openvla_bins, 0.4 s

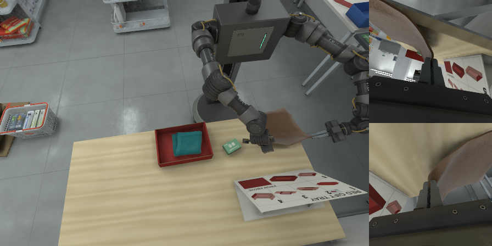R 453 116 948, 56 27 79, -15 -90 41, 3. L 718 74 970, -85 31 42, 15 92 -37, 3. Base. Camera 995, -2 -45 -89

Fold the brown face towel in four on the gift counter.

125 108 126 129 129 128 8 125 109 125 124 129 128 8 128 128 128
